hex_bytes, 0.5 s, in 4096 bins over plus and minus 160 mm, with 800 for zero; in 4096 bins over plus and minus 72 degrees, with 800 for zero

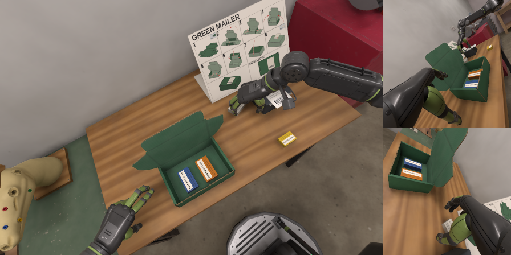R 100 612 369, -1 100 0, -99 -1 10, 64, tips 14 8 124, 24 87 126, 6 87 125, -10 40 66, -21 39 60. L -242 576 41, 21 87 45, -36 50 -79, 96, tips 15 12 123, 24 -105 125, 7 -106 125, -10 -41 66, -21 -40 60. Base. Camera 729, -15 88 46, 99 17 0

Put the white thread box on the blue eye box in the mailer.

4739A284D806805B3E5378008008008008008008008008008008008008008008007F9801804800800800000800800800800800800800800800800800800800800800800800800
